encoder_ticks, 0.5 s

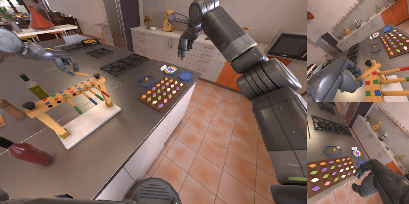R joints 98 14 -63 54 58 -87 31, 656 -110 385, 0 0 -100, 100 5 0, 20, tips 15 29 124, 24 64 125, 7 65 126, -10 40 66, -21 39 60. L joints 99 76 -78 90 92 -64 0, 518 437 345, 17 -5 -98, -95 24 -18, 7, tips 15 -35 124, 24 -57 126, 6 -57 126, -10 -43 56, -22 -42 51. Torso joints 389. Base. Head 4 45. Camera 73 8 604, 70 4 -71, 6 -100 0
3160,2209,1335,2660,2706,1062,2399,20,15,29,124,24,64,125,7,65,126,-10,40,66,-21,39,60,3178,2907,1160,3066,3096,1325,2052,7,15,-35,124,24,-57,126,6,-57,126,-10,-43,56,-22,-42,51,389,0,0,2048,2089,2560

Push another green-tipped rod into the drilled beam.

3161,2211,1336,2662,2706,1060,2400,20,15,29,125,24,65,125,7,65,125,-10,40,66,-21,39,59,3180,2752,1177,2552,3353,1163,1461,0,16,-48,120,23,-50,123,6,-50,123,-10,-43,56,-21,-41,51,388,0,0,2048,2087,2560
